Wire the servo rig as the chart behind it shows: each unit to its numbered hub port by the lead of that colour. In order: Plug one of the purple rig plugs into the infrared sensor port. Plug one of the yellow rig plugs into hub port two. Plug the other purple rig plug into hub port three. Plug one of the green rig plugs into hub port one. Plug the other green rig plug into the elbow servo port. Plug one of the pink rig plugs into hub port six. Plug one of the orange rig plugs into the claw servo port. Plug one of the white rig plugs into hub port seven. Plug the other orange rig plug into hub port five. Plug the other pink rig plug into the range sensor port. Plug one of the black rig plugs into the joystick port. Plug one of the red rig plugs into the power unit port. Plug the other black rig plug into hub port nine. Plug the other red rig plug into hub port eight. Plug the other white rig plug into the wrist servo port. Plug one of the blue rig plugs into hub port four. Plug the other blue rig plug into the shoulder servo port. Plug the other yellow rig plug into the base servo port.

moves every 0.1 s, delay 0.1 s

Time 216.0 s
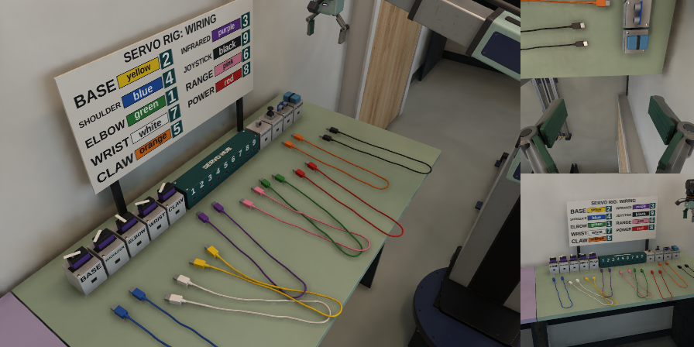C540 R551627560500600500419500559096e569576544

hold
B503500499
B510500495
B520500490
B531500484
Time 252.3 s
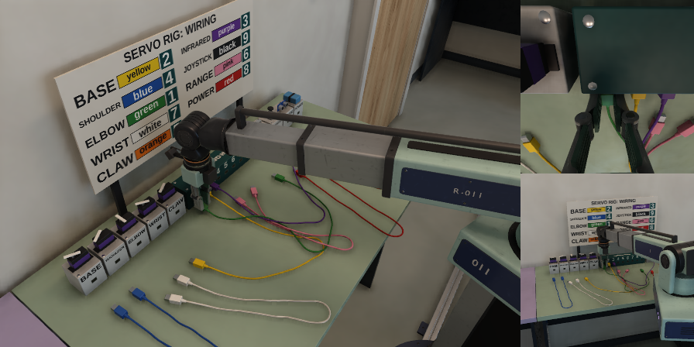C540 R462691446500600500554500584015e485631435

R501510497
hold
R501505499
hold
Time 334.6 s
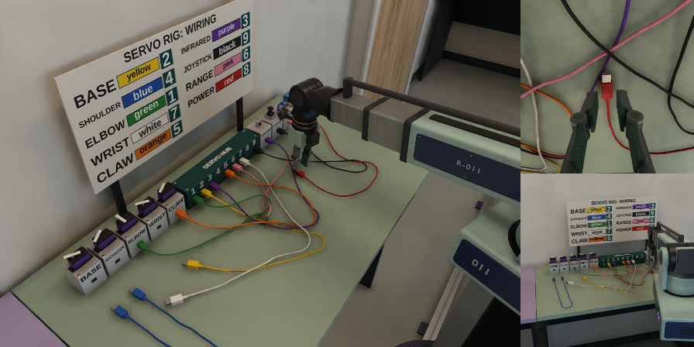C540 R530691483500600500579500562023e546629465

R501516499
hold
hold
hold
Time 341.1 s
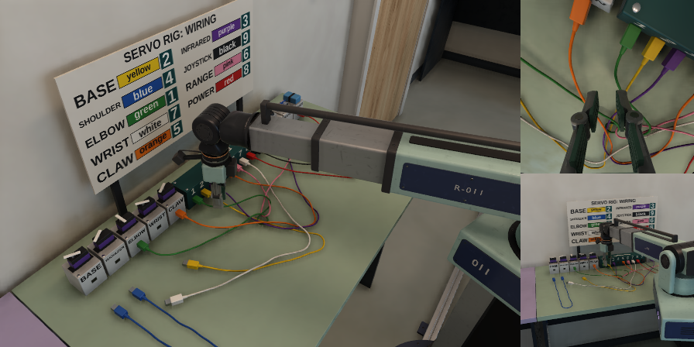C540 R473682437501600500513500599022e496623429

R478501436500483500500
R477501437500483500500
R477501437499484500500
R477501437499485500500
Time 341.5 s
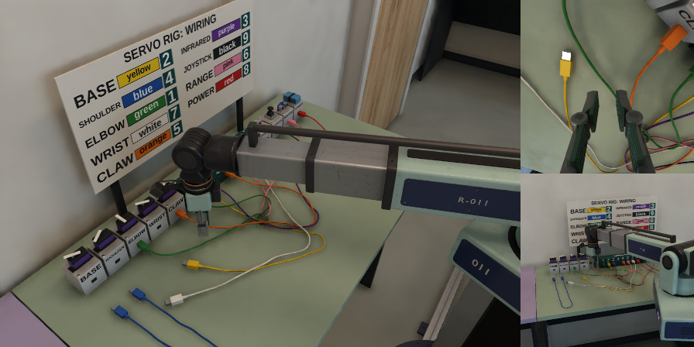C540 R465683414500600501492499600022e490623409

R478501436499485500500
R477501436500486500500
R478501438500487500500
R480501444499489500500
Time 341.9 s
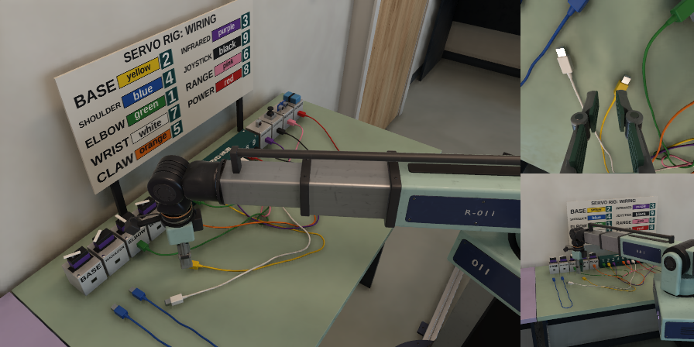C540 R457683392500600501474499597022e483624390

R484501454499491500500
R490501471
hold
hold
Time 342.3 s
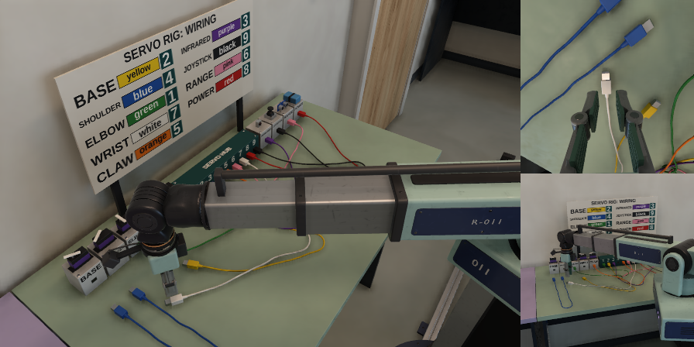C540 R452683377501600500465500594022e477624376

hold
hold
hold
R503508502500499500506
R506518503
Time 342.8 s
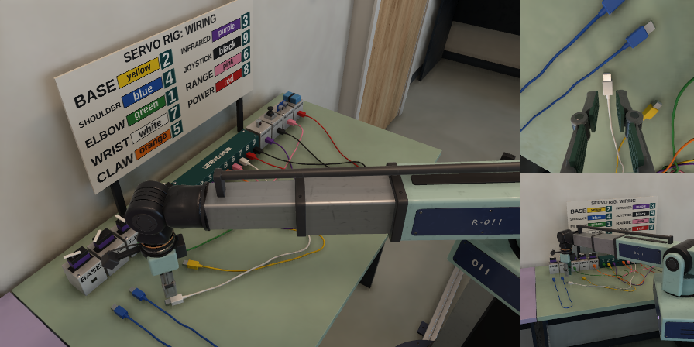C540 R452683377500600500465500594022e477624375

R508526504
R507528503
R504525502
R502521501
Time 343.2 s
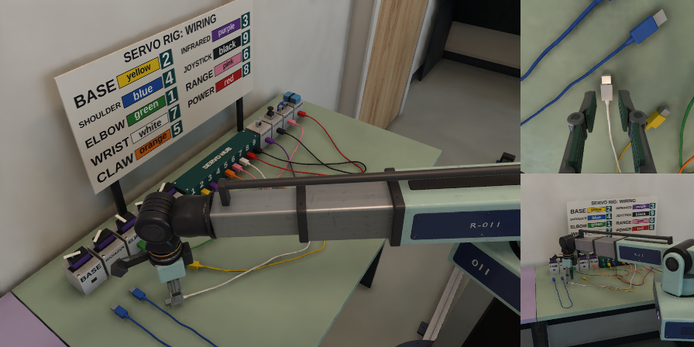C540 R454692378500600500464500593028e479631376

R500512501
hold
hold
hold
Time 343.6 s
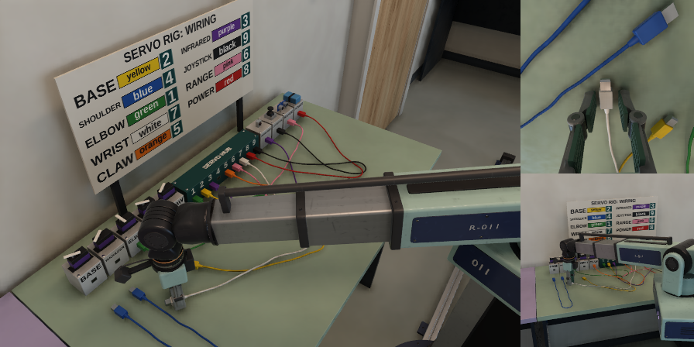C540 R454696378500600500464500593028e479635376

R500500500500500500472
hold
hold
hold
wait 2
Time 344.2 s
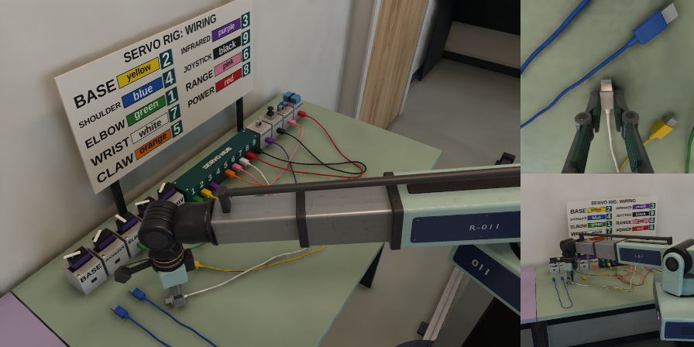C540 R454696378500600500464500593015e479635376

R500498500
R500487500500502500500
R500474501500505500500
R499464506500511500500
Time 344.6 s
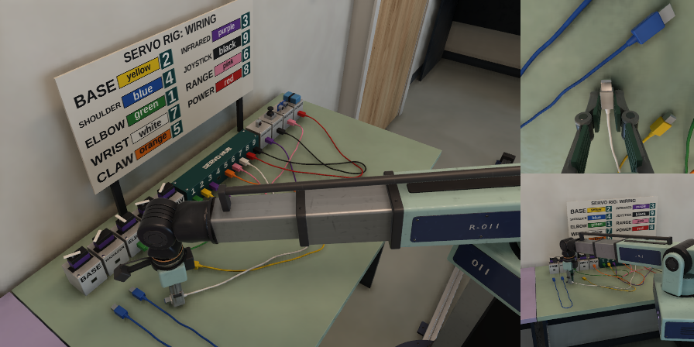C540 R454694378500600500465500594015e479634376

R498461512500517500500
R496467521500520500500
R495476528500521500500
R494487534500521500500
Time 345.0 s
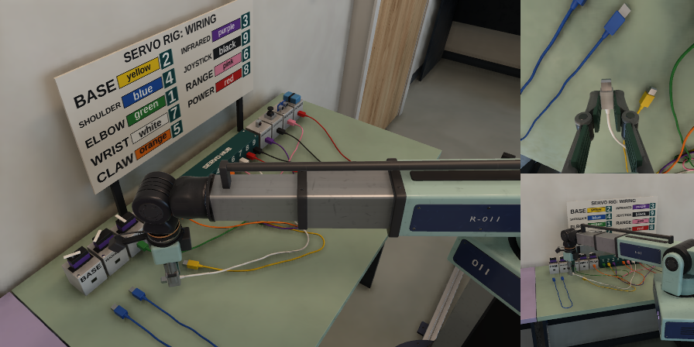C540 R454681383500600500484500599015e479623380

R493494536500522500500
R493499536500521500500
R493500536500521500500
R494501536500521500500
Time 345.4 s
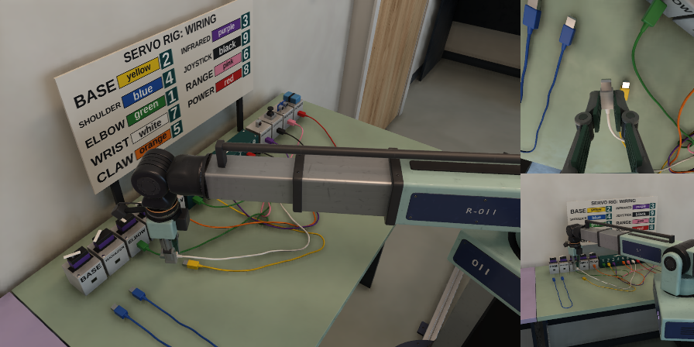C540 R451679395500600500511500599015e476620390

R494500537501521500500
R493502537501521500500
R492505537501521500500
R491513535500521500500
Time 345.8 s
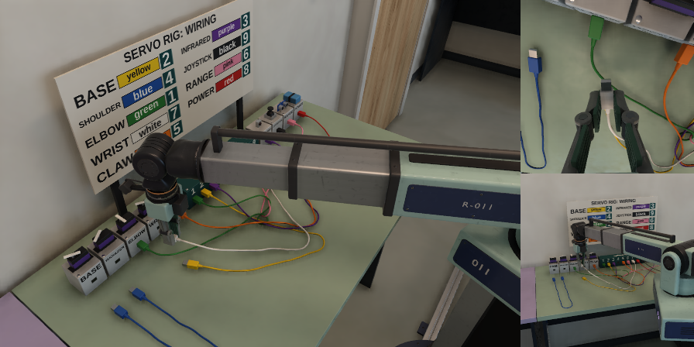C540 R449679408500600500536500593015e474621401

R490522532500521500500
R491528523500517500500
R492529514500511500500
R496521506501506500500
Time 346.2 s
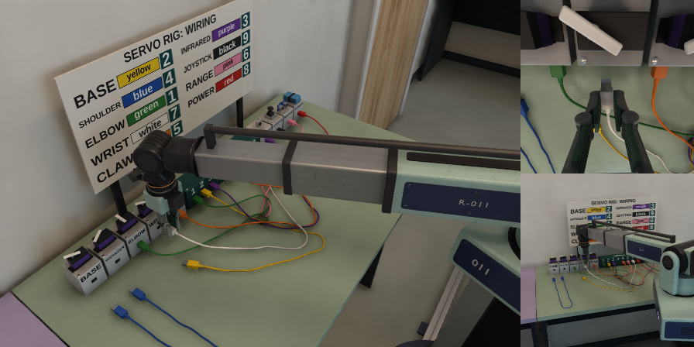C540 R446687419500600500557500582015e470626412

R498510502
hold
hold
R497500502
R494500504
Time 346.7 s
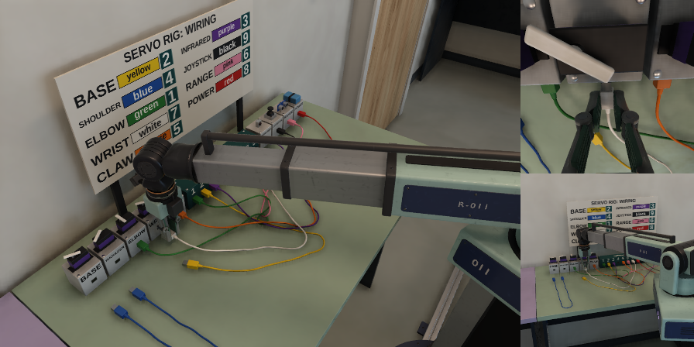C540 R445691420500600501559499580015e468631413

R492500505
R492500505
R493500505
R493500506
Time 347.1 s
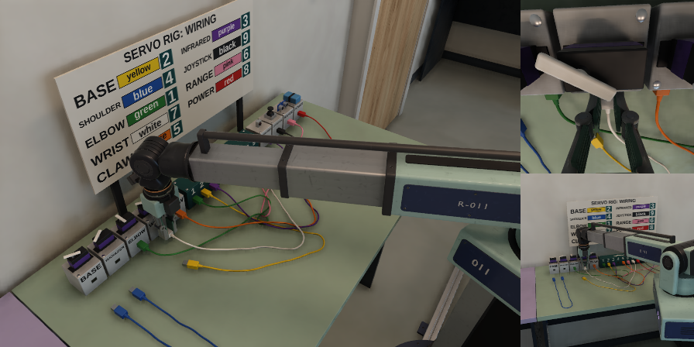C540 R443691421500600501559499580015e466631414

R492500506
R491500506
R491500507500500501500
R491500506
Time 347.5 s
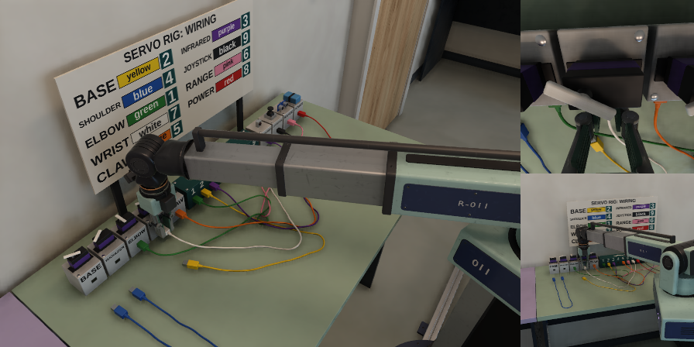C540 R440691423501600500559499580015e464631416

R492500506
R495500503
R498500501
R501500499
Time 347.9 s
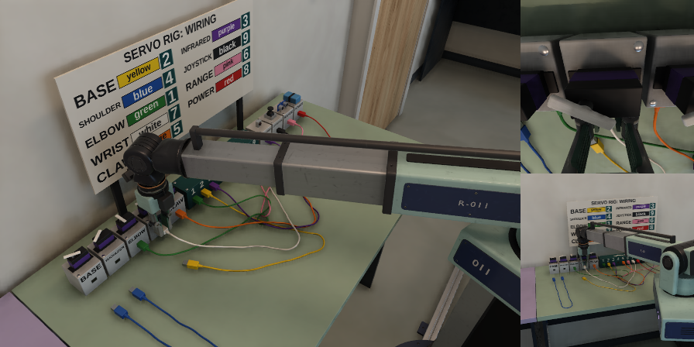C540 R439691424501600500559500580015e462631417

R502500499
hold
hold
R502500499500500500514
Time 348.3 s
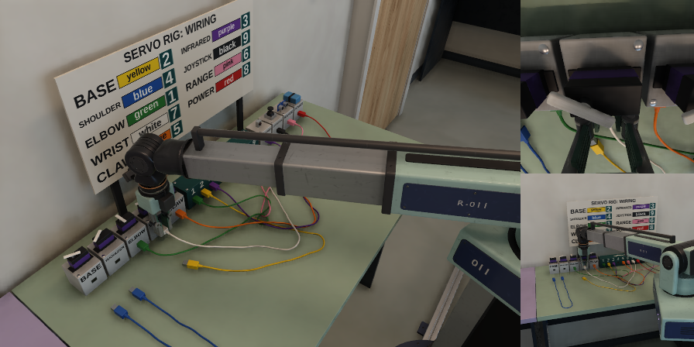C540 R440691424500600500559500580015e464631416

R502499499500500500513
hold
hold
hold
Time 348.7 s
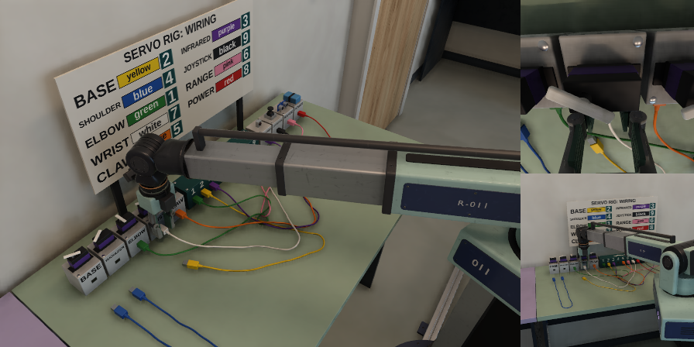C540 R440691423500600500559500581028e464631416

hold
R499493499
R499480498
R497473486500499500500
R493476467
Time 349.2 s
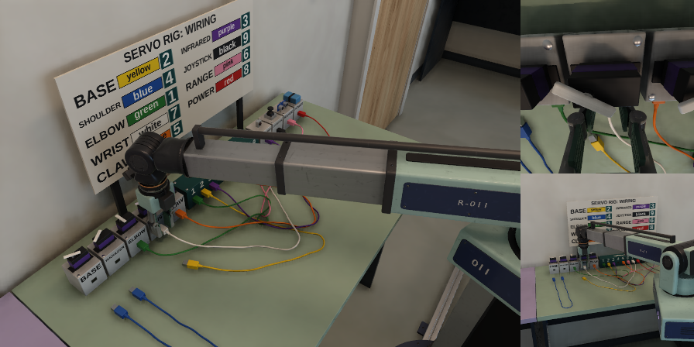C540 R440688423500600500559500580028e464629416

R489488449500498499500
R486496439500498499500
R485501437500497500500
R486502436499497500500
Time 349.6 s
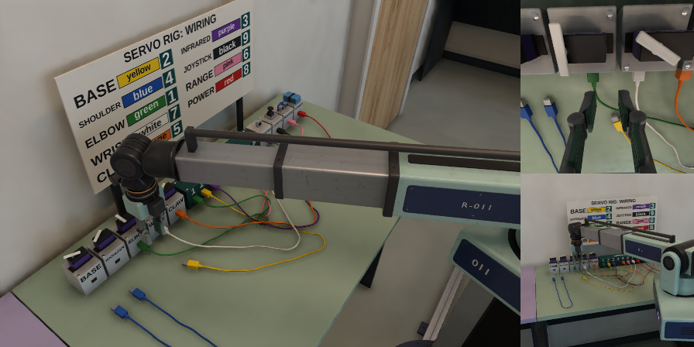C540 R437682408500600501558499582028e461623403

R487502440
R488502448499498500500
R491502463
R495501480
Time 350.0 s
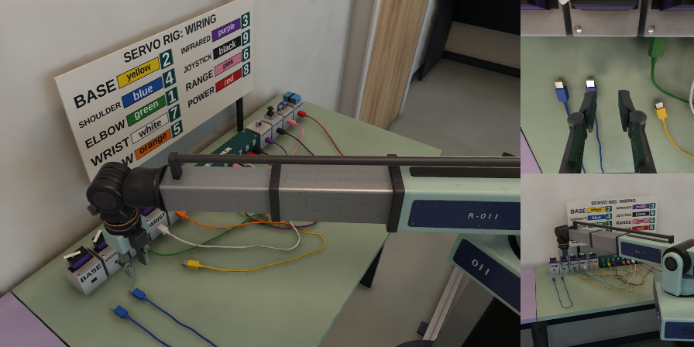C540 R432683387500600500555500583028e456624384

hold
hold
hold
R503509498
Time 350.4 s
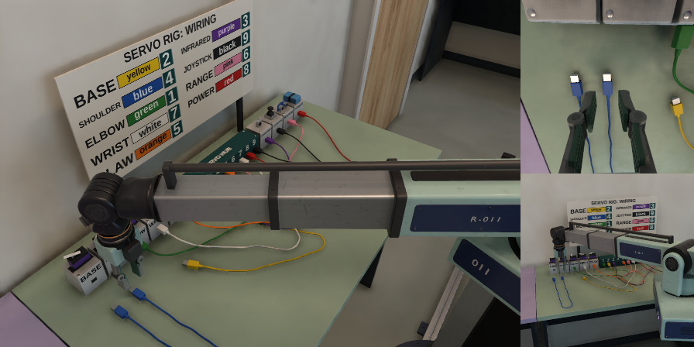C540 R431683382500600500555500584028e455624380

R506518496
R507527495
R506529496
R504526498
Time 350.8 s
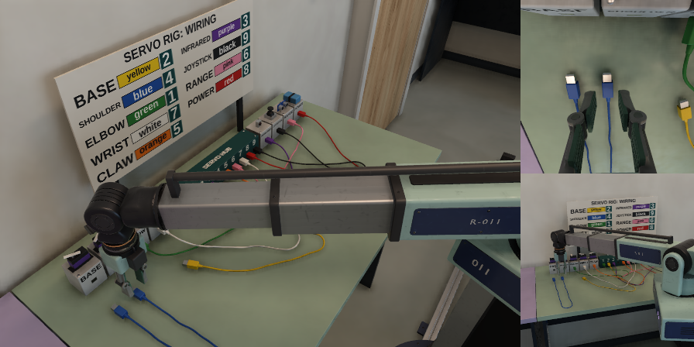C540 R432690381500600500555500584028e457629379

R502520499
R501512500
hold
hold
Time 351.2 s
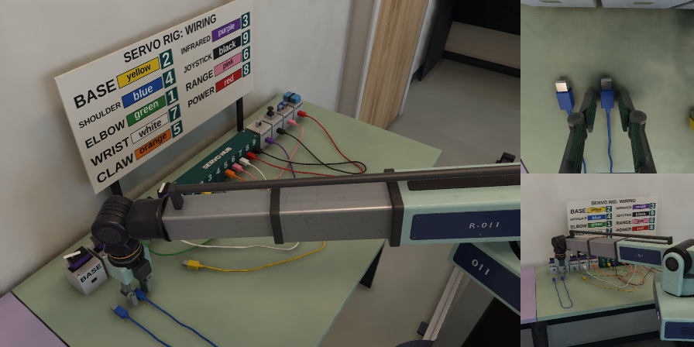C540 R433696380500600500555500584028e458635379

hold
R500500500500500500472
hold
hold
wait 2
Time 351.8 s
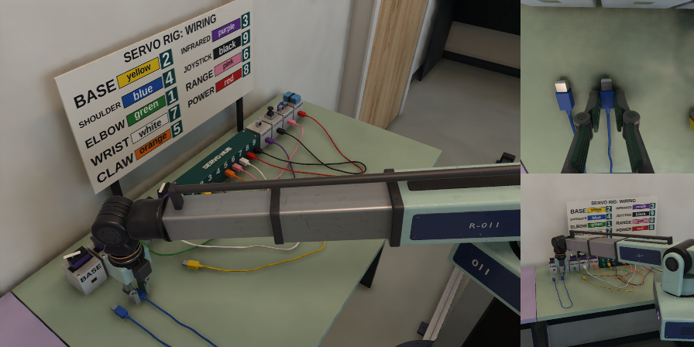C540 R433696380500600500555500584015e458636379

hold
R500492500
R500479500
R502462503
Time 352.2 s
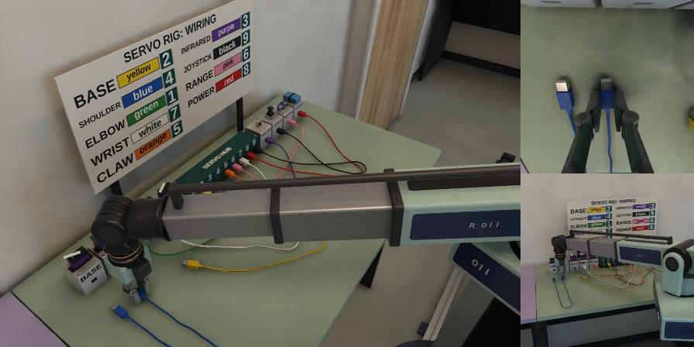C540 R433695380500600500555500584015e458635379

R505450509
R511447519
R517452530500501500500
R524463541
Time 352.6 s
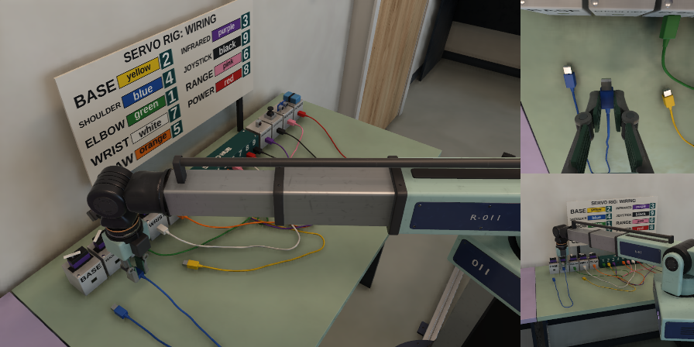C540 R435678385500600500555500584015e460622381

R528476550
R531487554
R532494555501501500500
R533498556
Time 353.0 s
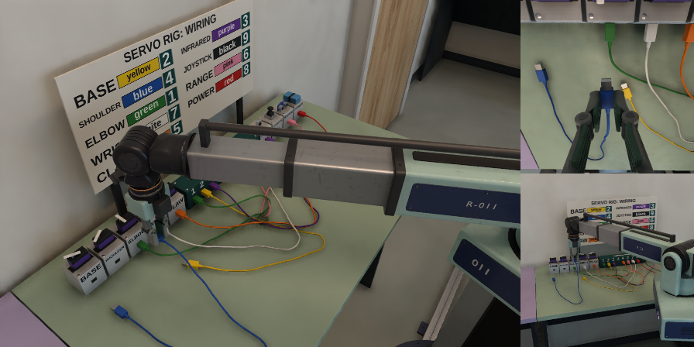C540 R445670402500600499555501583015e469613395

R533500556
R533500557500501499500
R532500556
R532500556500502500500
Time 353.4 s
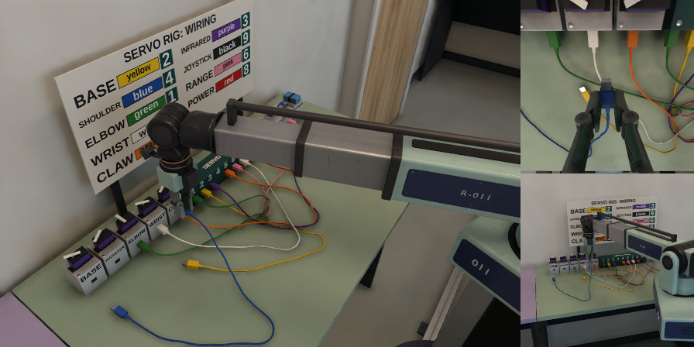C540 R457670422500600500557500582015e480612412

R533500556
R533501557
R532502557501501499500
R531507556
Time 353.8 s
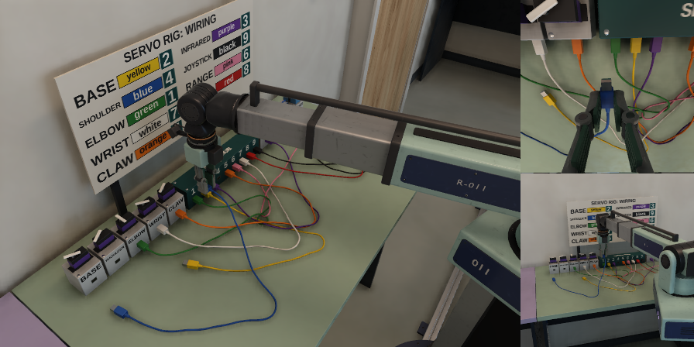C540 R468670442499600499558501582015e490612429

R529515554
R524527549500501500500
R517540541
R509546528
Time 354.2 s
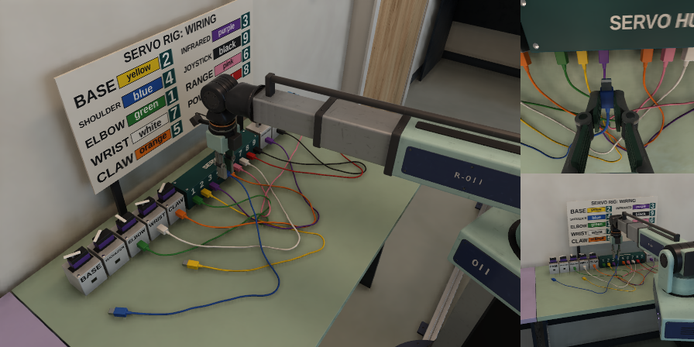C540 R478676460500600499559500581015e499616446

R502544516
R499532507
R499517502
hold
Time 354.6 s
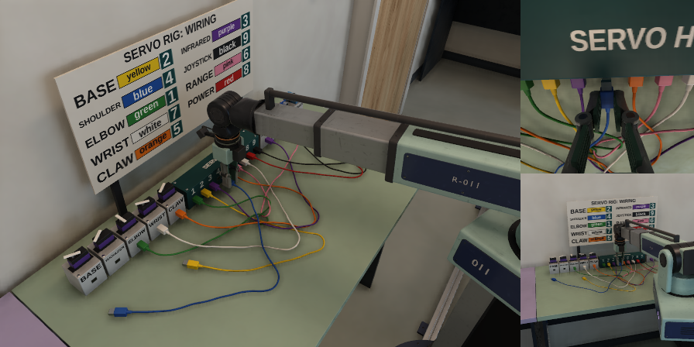C540 R479690466500600500559500581015e500629452

R500501500
hold
hold
R499500501498500498500
R498499502497500496500
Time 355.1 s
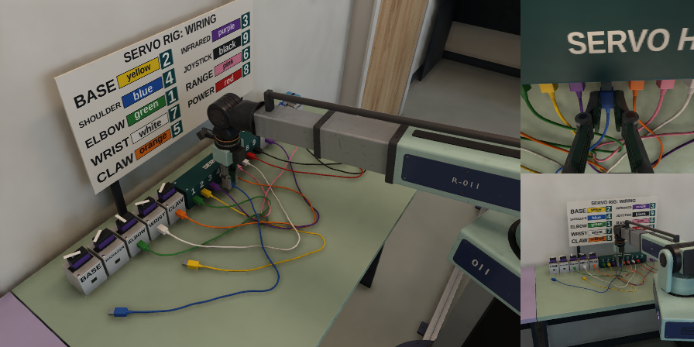C540 R479691466500600500559500581015e500631453

R496500503497500496500
R495500504
R494500504
R493500505
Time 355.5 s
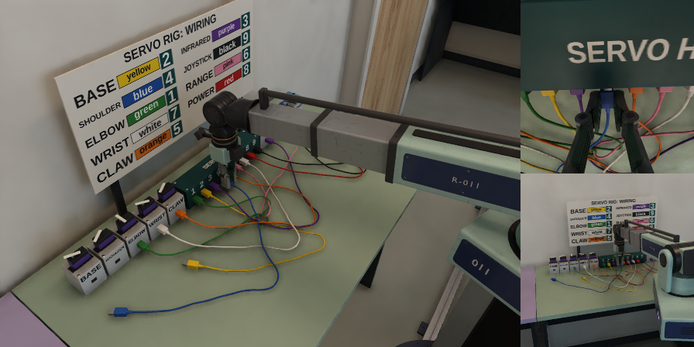C540 R478691467504600497559500581015e496631455

R493500505
R492500505
R492500506
R491500506
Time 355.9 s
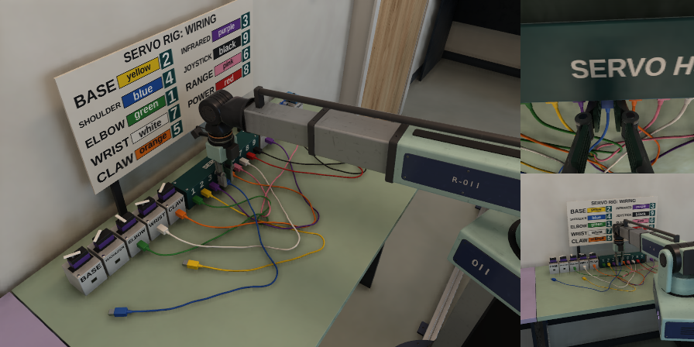C540 R476691469504600497559500581015e494631457

R491500507
R491500507
R492500506
hold
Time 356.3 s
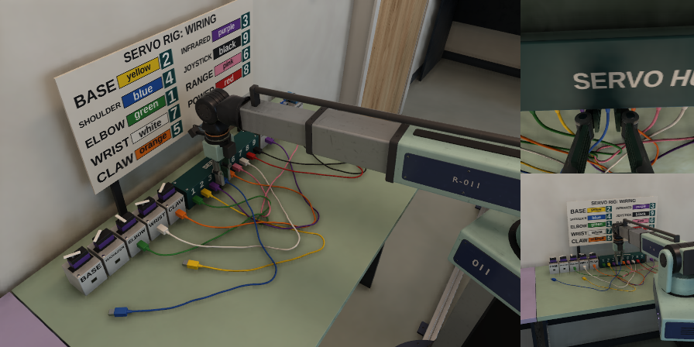C540 R474691470505600496559500581015e491631459

R498500501
R501500499
hold
R501500499
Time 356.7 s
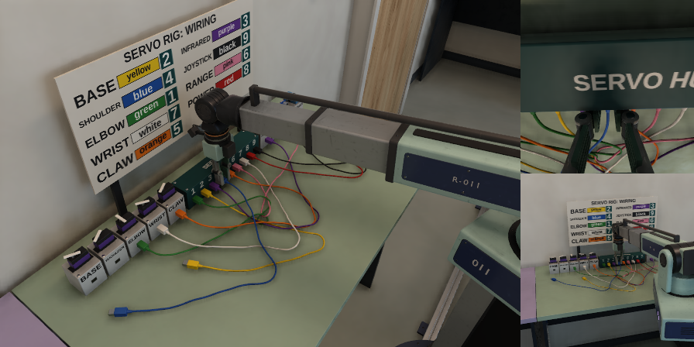C540 R474691470505600496559500581015e492631458

hold
hold
R501500499500500499514
R501500499500500499508
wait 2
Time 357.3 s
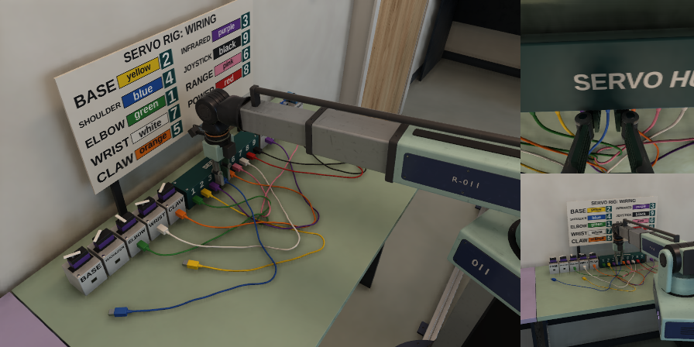C540 R474691470505600497559500581015e492631458

hold
hold
R500492500
R499479499
R494472488500498501500
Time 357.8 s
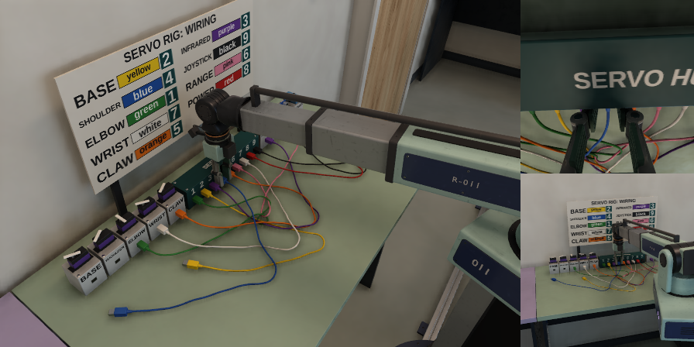C540 R474690470505600497559500581023e492630458

R485475470500495501500
R476485453500492501500
R471494444500490500500
R470499442500489501500
